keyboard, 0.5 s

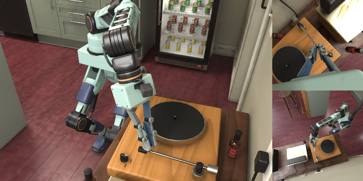R 36 511 489, 27 92 -29, -73 0 -68, 10. Camera 644, 0 57 82, 100 0 0

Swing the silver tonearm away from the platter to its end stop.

> a3 r1 s6 q1 z40
